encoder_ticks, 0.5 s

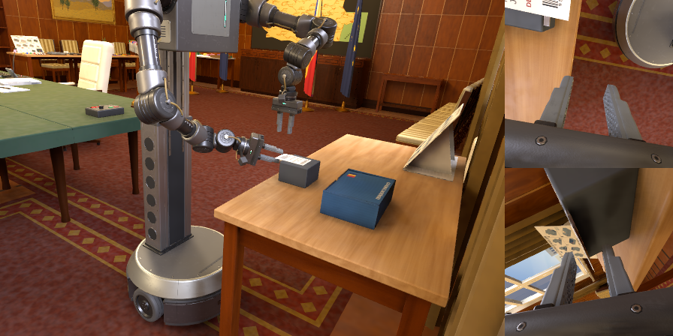R joints 24 18 -98 80 46 -11 -43, 459 21 76, 77 60 -23, -28 -1 -96, 30. L joints 80 16 -113 107 -68 -16 89, 421 123 152, 0 0 -100, -100 0 0, 36. Torso joints 898. Base. Camera 1046 -1055 469, -51 79 -35, 82 56 7
2322,2253,936,2960,2566,1921,1561,30,2957,2234,768,3262,1274,1861,3060,36,898,0,0,2048

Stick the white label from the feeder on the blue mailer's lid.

2329,2250,941,2953,2555,1921,1569,30,2957,2234,768,3262,1274,1861,3060,36,898,0,0,2048
